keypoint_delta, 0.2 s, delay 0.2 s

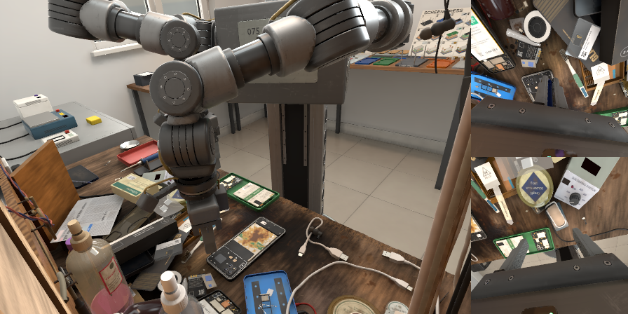R -120 333 637, 0 100 0, -69 0 73, 88. L -92 381 389, 0 100 -1, -25 1 97, 8. Base. Camera 425, -5 47 88, 99 11 0

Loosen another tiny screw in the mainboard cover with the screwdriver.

R500500500 L500503500488500479512500521 B500500500
